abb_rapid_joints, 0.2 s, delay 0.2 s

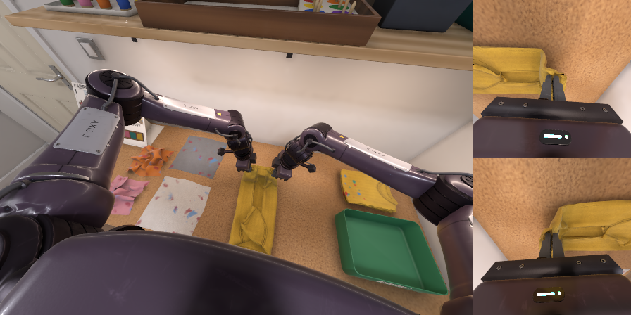R joints 71 29 -89 86 -67 -13 50, 510 -53 100, 9 22 -97, -99 -2 -10, 3. L joints 93 26 -119 92 -47 1 68, 507 61 100, 10 -22 -97, 99 5 9, 3. Torso joints 790. Base. Camera 128 19 711, 57 15 -81, 26 -97 0
T_ROB_R: MoveAbsJ [71.3,29.3,-88.7,86.5,-66.6,-12.7,50.1], vmax, fine, tool0;
T_ROB_R: g_MoveTo 2.7;
T_ROB_L: MoveAbsJ [92.5,26.4,-119.5,92.1,-47.2,1.1,67.9], vmax, fine, tool0;
T_ROB_L: g_MoveTo 3.1;
Set_torso [789.6];
Set_base [0.0,0.0,0.0];

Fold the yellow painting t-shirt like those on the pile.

T_ROB_R: MoveAbsJ [70.3,34.8,-88.4,99.8,-66.4,-19.3,56.5], vmax, fine, tool0;
T_ROB_R: g_MoveTo 1.0;
T_ROB_L: MoveAbsJ [94.1,30.5,-119.2,103.8,-47.8,-7.1,72.3], vmax, fine, tool0;
T_ROB_L: g_MoveTo 2.4;
Set_base [-0.1,0.0,0.0];
